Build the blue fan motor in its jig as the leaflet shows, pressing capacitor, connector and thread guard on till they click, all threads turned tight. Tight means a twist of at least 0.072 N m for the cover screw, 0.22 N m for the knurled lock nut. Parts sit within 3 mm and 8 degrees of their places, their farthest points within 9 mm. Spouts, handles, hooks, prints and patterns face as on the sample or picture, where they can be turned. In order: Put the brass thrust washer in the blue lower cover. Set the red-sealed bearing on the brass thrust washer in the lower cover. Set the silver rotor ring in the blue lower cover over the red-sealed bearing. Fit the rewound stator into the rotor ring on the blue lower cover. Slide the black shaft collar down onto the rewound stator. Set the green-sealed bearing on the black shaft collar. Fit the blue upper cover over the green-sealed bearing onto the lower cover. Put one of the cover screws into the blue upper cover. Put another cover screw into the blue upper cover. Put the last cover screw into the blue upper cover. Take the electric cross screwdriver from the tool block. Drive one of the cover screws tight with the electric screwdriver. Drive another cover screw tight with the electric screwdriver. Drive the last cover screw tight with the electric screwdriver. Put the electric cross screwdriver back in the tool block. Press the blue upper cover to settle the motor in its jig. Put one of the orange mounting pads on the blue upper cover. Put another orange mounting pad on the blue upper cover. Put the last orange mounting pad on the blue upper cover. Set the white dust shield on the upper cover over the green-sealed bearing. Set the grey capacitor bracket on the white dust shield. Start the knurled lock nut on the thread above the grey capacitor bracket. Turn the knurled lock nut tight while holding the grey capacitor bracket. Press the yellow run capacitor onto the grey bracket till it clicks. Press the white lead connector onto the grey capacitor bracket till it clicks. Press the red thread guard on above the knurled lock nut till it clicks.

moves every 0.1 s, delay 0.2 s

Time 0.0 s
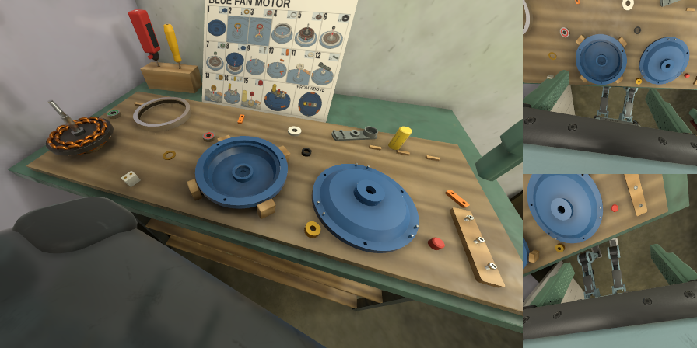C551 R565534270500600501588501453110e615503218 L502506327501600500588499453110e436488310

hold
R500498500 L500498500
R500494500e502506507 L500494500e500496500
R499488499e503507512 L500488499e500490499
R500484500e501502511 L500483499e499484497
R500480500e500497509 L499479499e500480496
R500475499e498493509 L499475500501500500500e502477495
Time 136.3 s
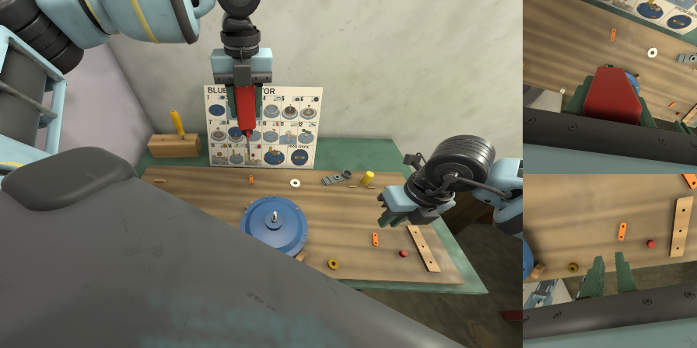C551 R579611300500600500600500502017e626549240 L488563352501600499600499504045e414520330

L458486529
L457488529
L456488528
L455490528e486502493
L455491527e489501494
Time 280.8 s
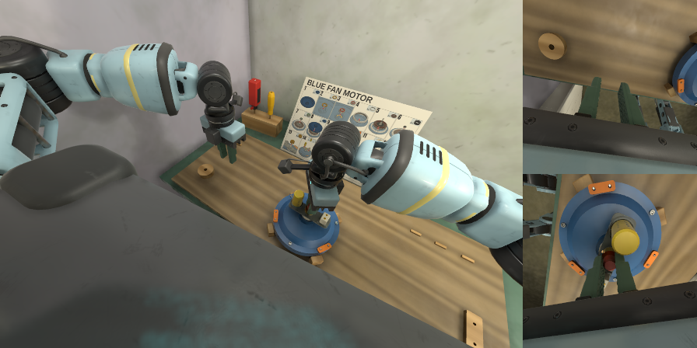C551 R536614313500600500504500600016e596564267 L478602348500600500579500439026e403536329

hold
R499500500
R499493500
R501484499500499500540
R505478496500495500540
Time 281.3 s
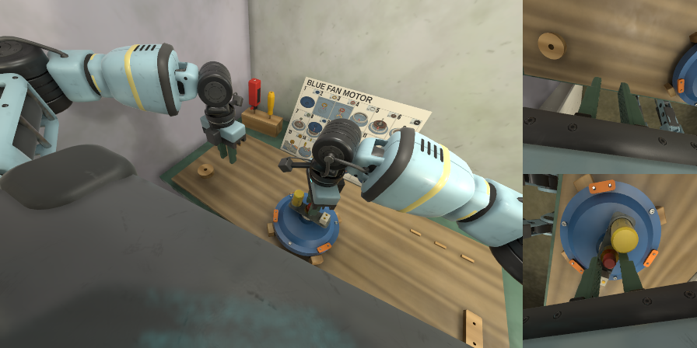C551 R536612313500600499504501600026e596563268 L478602348500600500579500439026e403536329

R510476492500490500540
R514479488500486500540
R520483484500483500540
R522488482500482500537
R523489481500482500500e524487483
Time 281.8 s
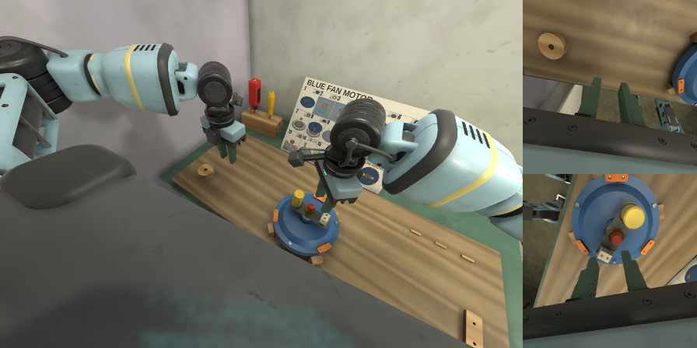C551 R542600308500600500483500599048e603557265 L478602348500600500579500439026e403536329

R523491481500482500500e525482481
R524492481500482500500e524486480
R524493481499482500500
R524494481499482500500
R524494480500482500500
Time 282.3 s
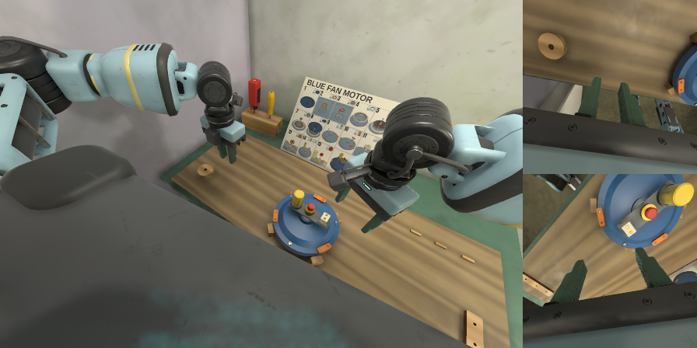C551 R553595298500600500454500589070e614551256 L477602348500600500579500439026e403536329

R524496480500482500500
R524497480499482500500
R524498480499482500500
R524499480500482500500
R524500481500483500500
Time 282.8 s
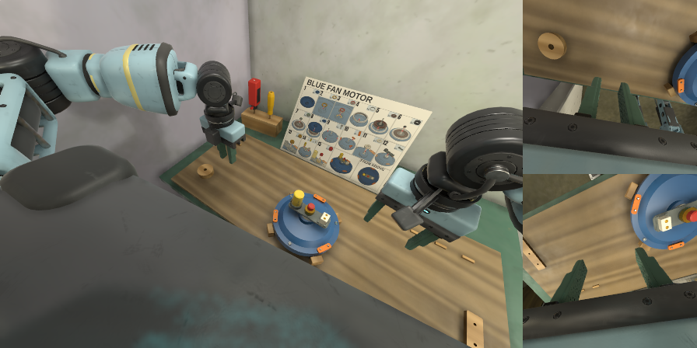C551 R567592285500600500424500565070e626550239 L477602348500600500579500439026e403536329

R524503481500483500500
R523506481500482500500
R518510485500484500500
R513513490500487500500
R507509495499493500500
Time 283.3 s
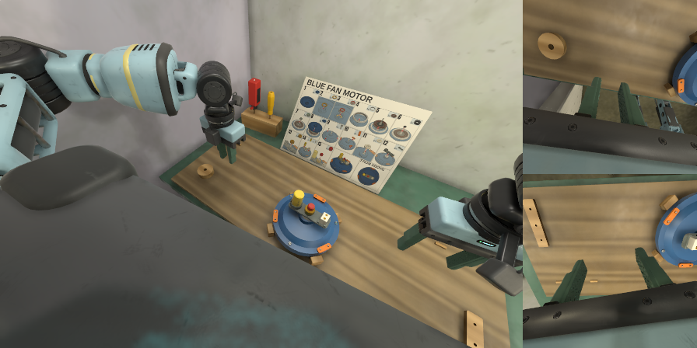C551 R579595275500600500407500537070e633552223 L477602348500600500579500439026e403536329

hold
R500500500500500500500
hold
hold
hold
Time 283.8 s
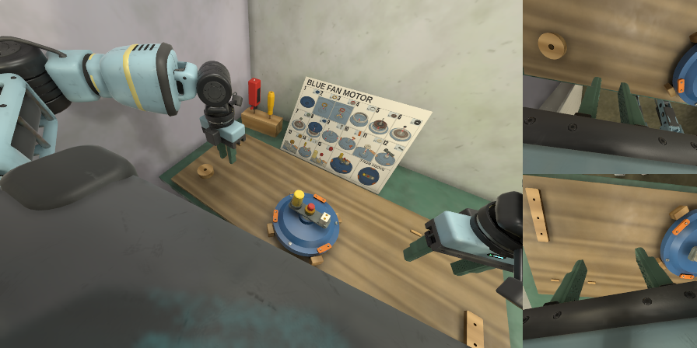C551 R581597274500600500405500531070e634553220 L477602348500600500579500439026e403536329

hold
hold
hold
hold
hold
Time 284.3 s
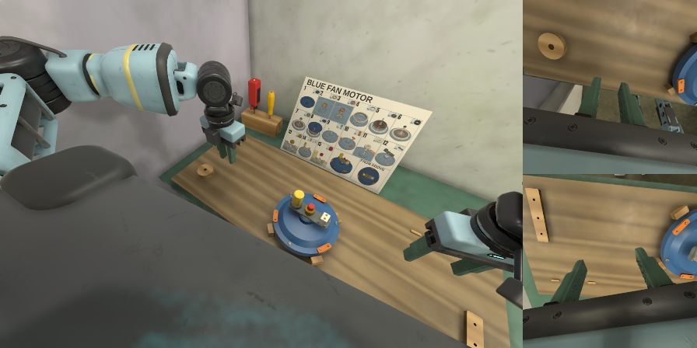C551 R581597274500600500405500531070e634553220 L477602348500600500579500439026e403536329

done
